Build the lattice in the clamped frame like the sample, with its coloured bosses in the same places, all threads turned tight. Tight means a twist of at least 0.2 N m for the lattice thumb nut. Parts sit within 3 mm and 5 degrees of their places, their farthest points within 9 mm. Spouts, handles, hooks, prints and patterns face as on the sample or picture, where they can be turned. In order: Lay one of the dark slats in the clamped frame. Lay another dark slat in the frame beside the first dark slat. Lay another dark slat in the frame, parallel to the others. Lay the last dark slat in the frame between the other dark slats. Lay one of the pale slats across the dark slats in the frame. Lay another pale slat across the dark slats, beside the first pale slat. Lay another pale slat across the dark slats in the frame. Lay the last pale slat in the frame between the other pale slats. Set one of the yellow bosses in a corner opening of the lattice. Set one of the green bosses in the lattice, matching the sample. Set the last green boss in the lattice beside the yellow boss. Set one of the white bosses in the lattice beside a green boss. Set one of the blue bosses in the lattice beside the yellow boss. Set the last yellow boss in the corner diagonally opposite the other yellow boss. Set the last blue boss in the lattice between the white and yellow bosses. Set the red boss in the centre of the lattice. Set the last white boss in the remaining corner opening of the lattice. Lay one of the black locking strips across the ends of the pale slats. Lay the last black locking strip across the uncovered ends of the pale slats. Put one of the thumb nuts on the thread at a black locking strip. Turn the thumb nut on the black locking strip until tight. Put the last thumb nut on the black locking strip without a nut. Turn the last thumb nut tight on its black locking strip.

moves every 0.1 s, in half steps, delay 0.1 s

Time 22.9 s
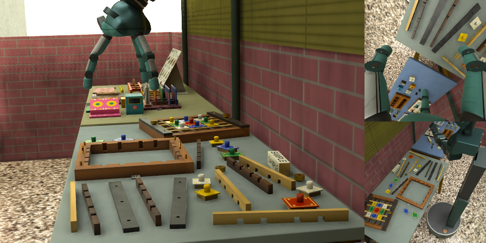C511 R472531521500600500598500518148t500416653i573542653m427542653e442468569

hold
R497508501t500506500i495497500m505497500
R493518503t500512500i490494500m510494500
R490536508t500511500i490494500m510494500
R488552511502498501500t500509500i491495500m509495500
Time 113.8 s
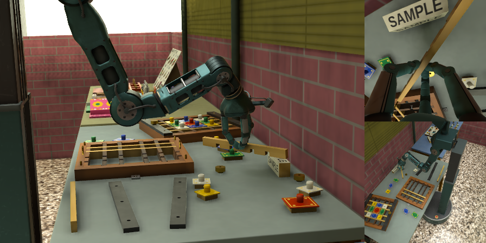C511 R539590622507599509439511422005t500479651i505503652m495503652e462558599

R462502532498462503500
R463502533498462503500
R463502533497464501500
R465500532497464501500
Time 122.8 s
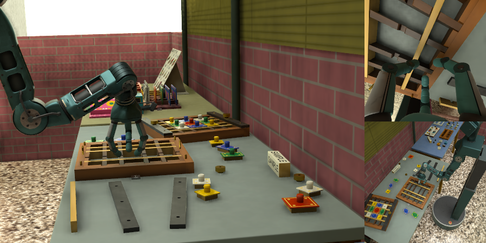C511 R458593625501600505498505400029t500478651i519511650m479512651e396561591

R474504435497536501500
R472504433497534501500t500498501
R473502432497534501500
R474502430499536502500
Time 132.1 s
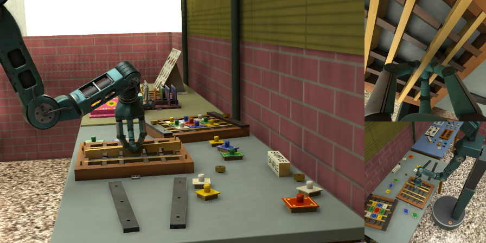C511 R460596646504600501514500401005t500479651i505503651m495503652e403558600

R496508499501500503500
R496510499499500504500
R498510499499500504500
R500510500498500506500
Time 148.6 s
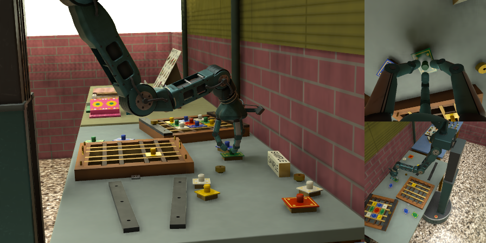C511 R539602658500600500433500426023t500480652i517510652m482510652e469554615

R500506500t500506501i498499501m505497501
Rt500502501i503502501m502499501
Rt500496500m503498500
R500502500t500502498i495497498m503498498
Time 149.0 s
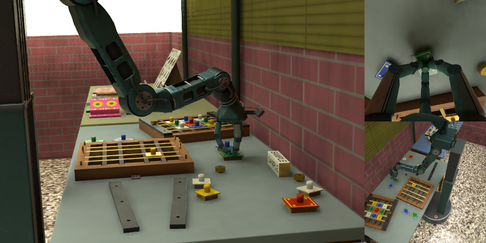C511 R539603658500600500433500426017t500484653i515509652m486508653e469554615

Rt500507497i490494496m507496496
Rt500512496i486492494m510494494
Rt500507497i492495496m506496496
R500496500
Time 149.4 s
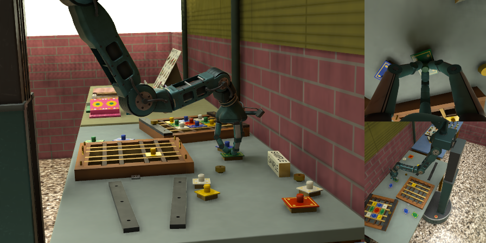C511 R539603658500600500433500426013t500485652i514508652m488507651e469554615

R500486500
R500470500
R497452501
R491438499500498500500
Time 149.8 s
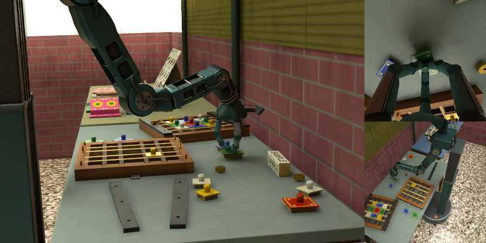C511 R538599658500600500433500426013t500485652i514508652m488507651e469554615

R478438497500490500500
R462448499500482500500
R445466500500474500500t500508497i490495495m508496496
R433480499499468502500t500509496i488494494m509495495
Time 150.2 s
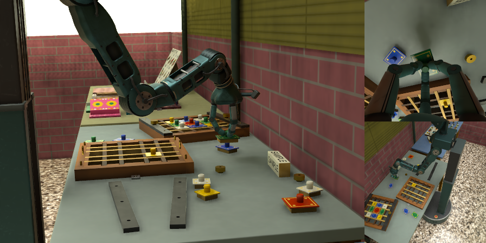C511 R532586658501600501440501420013t500485652i514508652m488507651e467555614

R426492499499464502500i488494494
R423498500501464503500i488494494
R425500498501464503500i488494494
R425502498500464500500i488494494
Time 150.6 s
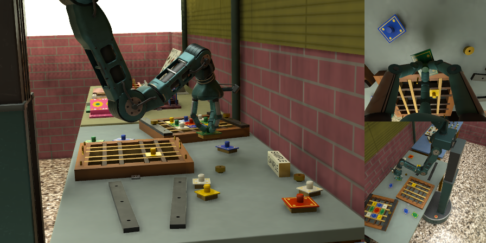C511 R516585658500600501463501407013t500485652i514508652m488507651e458558611

R425502498500464500500
R423500497499464502500t500506498i491496496m505497498
R423500497501464503500t500507497i490496495m506497497
R423500500502464501500t500508496i489495494m508496496
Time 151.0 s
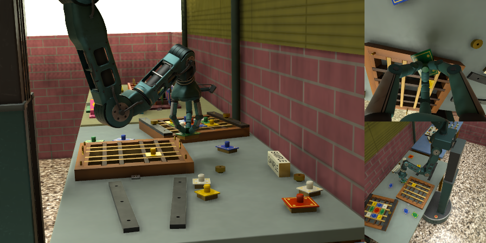C511 R499585657500600500490500400013t500485652i514508652m488507651e449561607

R425500501502464501500t500509495i487494493m509495495
R423500500501464503500t500508496i489495494m507496496
R423500500501466503500t500506497i490496495m506497497
R425500498499466502500i490496495
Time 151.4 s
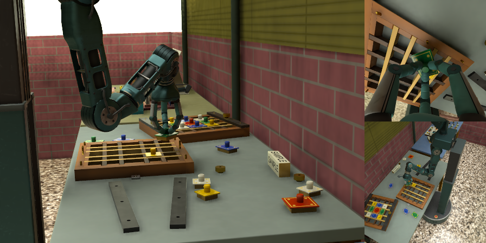C511 R482585657500600501518501402013t500485652i513508652m488507651e441562603

R423500497499464502500i491497496m505498498
R425500498500464500500t500507497i490497495m506497497
R425500498502464501500i490497495m506497497
R423502497501464503500i491497496m505497498
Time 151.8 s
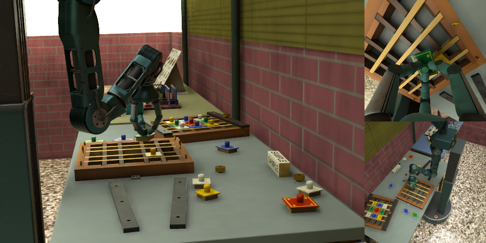C511 R465585656500600501544501410013t500485652i514508652m488507651e435563598

R425502498499462502500i490497495m506497497
R428504500499464502500i490497495m506497497
R436516498499470502500t500508497i489496495m507496496
R446526498502476501500t500509496i488495494m508496496
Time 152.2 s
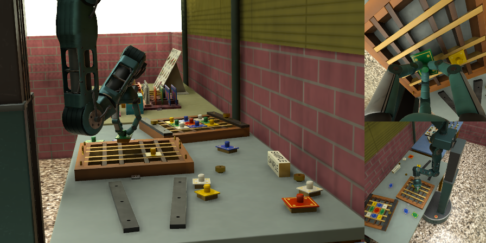C511 R449586656499600500567501425013t500485652i514508651m488507651e433562593

R465530498502486501500t500508497i489496495m507497497
R484528499499494502500t500506497i490497496m505498498
R494518501i490497496
R499506502502498501500i490497496m506497497
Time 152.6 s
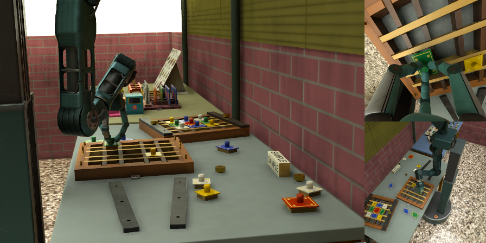C511 R443592655499600500573501432013t500485652i514508652m488507651e431562589

Ri490497496m506497497
Ri490497495m506497497
Ri490497495m506497497
R501504498503500499500i490497495m506497497
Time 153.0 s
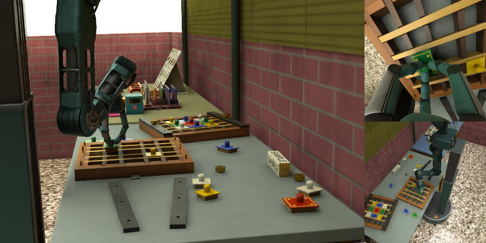C511 R443592655499600501574502433013t500485652i514508652m488507651e431562589

R503508499504500498500i490498496m506497497
R501510498504500498500i490498496m506497497
R501510498i490498496m506497497
R500510500i490498495m506497497
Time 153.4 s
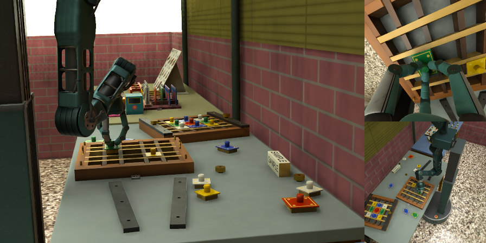C511 R443594655500600503574502433013t500485652i514508652m488507651e430562586

R500510500i490498495m506497497
R500510500i490498495m506497497
R500512500i489497495m506497497
R500514500i490498496m506497497
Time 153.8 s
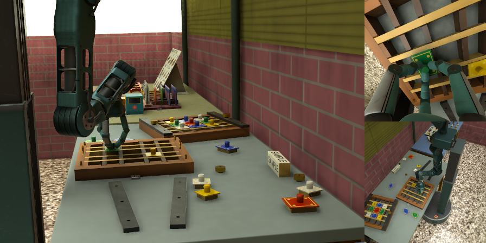C511 R443596655500600503574502433013t500485652i514508651m488507651e430562585

R500510500i490498496m506497497
R500506500i490498496m506497497
Ri490498496m506497497
Ri490498496m506497497
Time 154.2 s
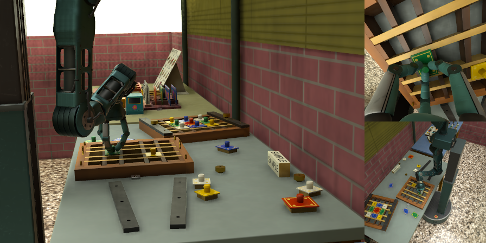C511 R443598655500600503574502433013t500485652i514508651m488507651e429561585

Ri490498496m506497497
Ri490498496m506497497
Rt500503499i495499498m503499499
Rt500499500i499500500m501500500
Ri501500500m499500500
Rt500498500i501501500m498501500
Rt500498500i502501500m498501500
Rt500497500i502501500m497502500
Ri502501500
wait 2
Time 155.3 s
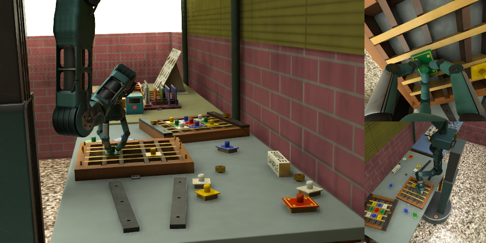C511 R443598655500600503574502433022t500480652i517510652m484509651e429561585

hold
R500492500
R500478500
R498468506500498500500t500499500m498501500
R493464517500496500500i501501500
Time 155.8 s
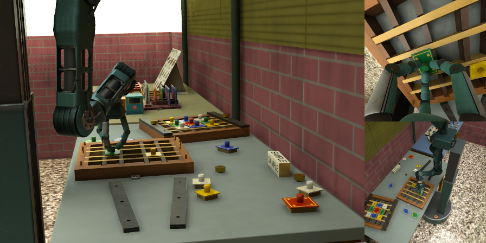C511 R443595655500600503574502433022t500480652i517510652m484509652e430562587

R486468536500494500500t500498501m498501501
R478480558498492499500m498501501
R471492577498490499500
R465502589500488500500
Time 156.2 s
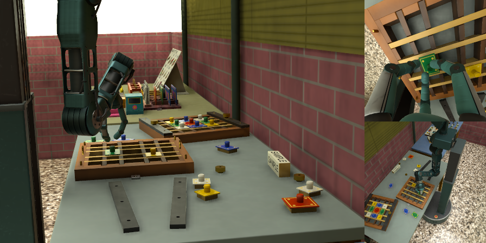C511 R439589665500600503578501437026t500478653i518511652m482511652e436563599

R461506594499488502500
R460508596499488502500i501500501
R462508597500488500500
R462508597502488501500
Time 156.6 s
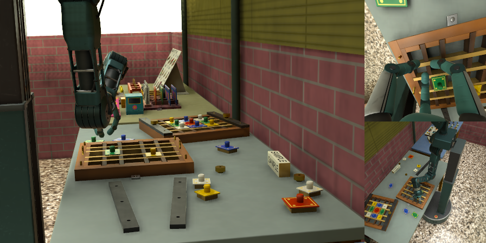C511 R431591686500600501583501444027t500478653i519511652m481511652e438560618

R462508597502486501500
R463510595500486500500
R467510589500488500500
R472510578502490501500
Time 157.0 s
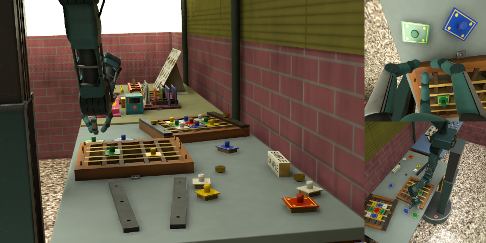C511 R422593707500600500588500453027t500478653i519511653m481511652e436553637

R478510558502494501500
R487510537500496500500
R493508522500496500500
hold
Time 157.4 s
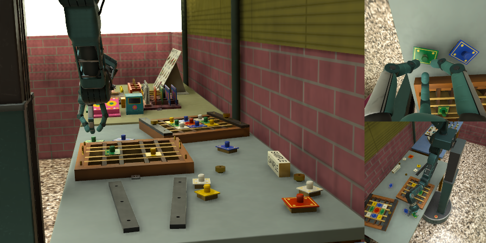C511 R418595718500600499590500457027t500478653i519511653m481511652e435548646

hold
hold
hold
R501514498502502501500
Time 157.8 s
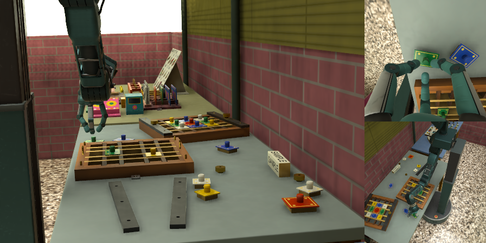C511 R418595718500600500591500458027t500478653i519511653m481511652e435548646

R502526497503504499500t500501500i499499500
R501528498
R500524500t500503500i497498500m502499500
R500518500t500504498i495497498m504498498
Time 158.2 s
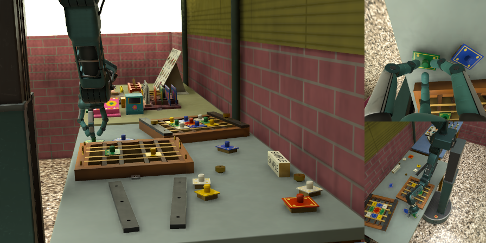C511 R418600718500600501590500456026t500479653i518511653m481511652e435549644

R500514500t500503500i497499500m502499500
R500508500t500501500i499499500
R501506498t500503499i496498498m504498499
Rt500502500i498499500m501499500
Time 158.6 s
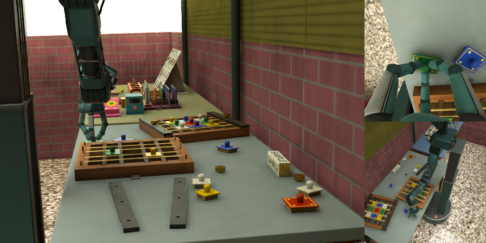C511 R418603718500600501590500456020t500482653i515509653m483510652e435549644

R500502500t500505500i496498500m504498500
Rt500499500i501501500m499500500
Rt500502498i496498497m505497497
Rt500506497i491495495m509495495
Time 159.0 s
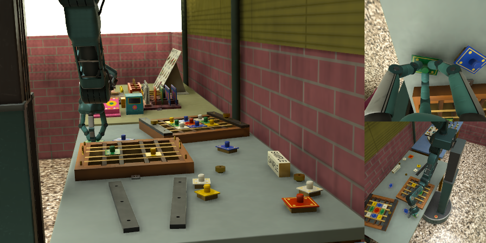C511 R418603718500600501590500456016t500484652i514508652m485508652e435549644

Rt500508496i489494494m511494494
R500498500
R501486498
R505472496500502500500
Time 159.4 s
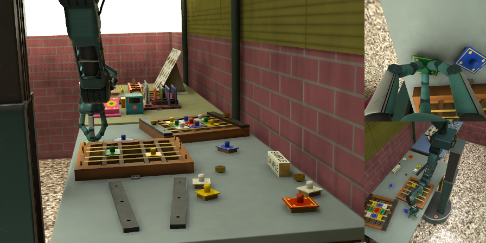C511 R418602718500600501590500456013t500485651i512507651m487508651e435549644

R514460486500510500500
R525456473500518500500i491495495
R537464459499524502500
R546476449499530502500
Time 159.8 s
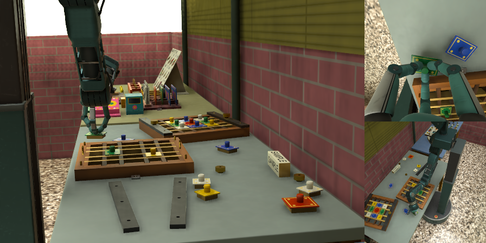C511 R423594713500600501584501446013t500485651i512507651m487508651e436552639

R551488445500536500500
R553496446498538499500
R554498444498536499500
R554498444498536499500
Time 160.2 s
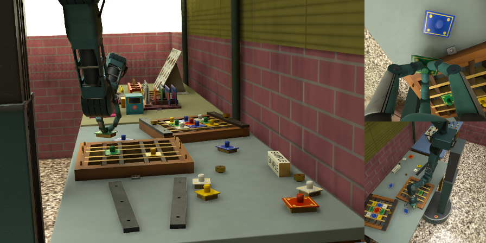C511 R435592701500600501566501425013t500485651i512507651m487508651e439558626

R552498443500538500500
R554496444500538500500
R554496444499536497500
R554498444499536497500
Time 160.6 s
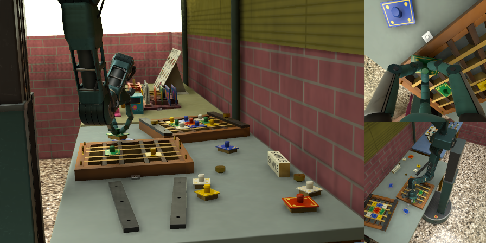C511 R447591688500600501542501409013t500485651i512507651m487508651e439561614

R554498444499536497500
R554498444498536499500
R552498443498536499500
R554496444498536499500
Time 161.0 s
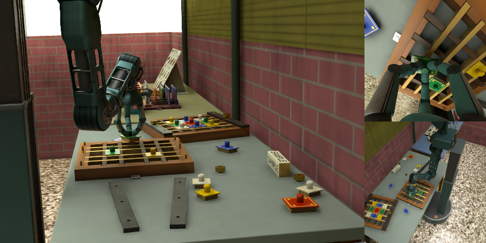C511 R458591676501600501515501401013t500485651i512507651m487508651e438562604

R554496444498536499500
R553498446498536499500
R545500451500532500500
R539502456500528500500
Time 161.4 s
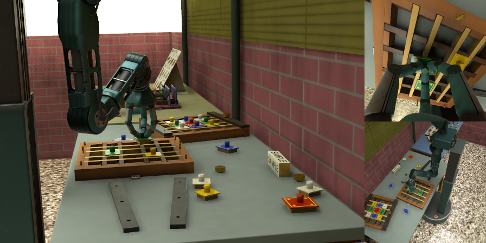C511 R470590665501600501489501401013t500485651i512507651m487508651e435563597

R528506468498520499500
R519508482499514497500
R510508492
hold
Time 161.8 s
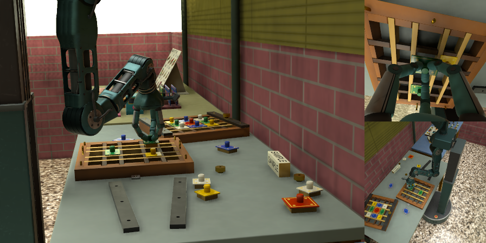C511 R474592660502600500477501403013t500485651i512507651m487508651e433563595

hold
hold
R500502500
R500506500502500501500
R500510500
